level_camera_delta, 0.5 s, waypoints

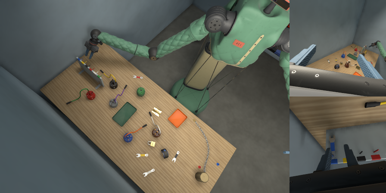R -388 1292 883, -41 79 -45, 79 7 -61, 33. L 784 843 0, -100 7 2, 3 6 100, 110. Camera 2239, 7 93 37, 100 -8 0

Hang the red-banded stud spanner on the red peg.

R617500474532463544500 L500500500500500500500
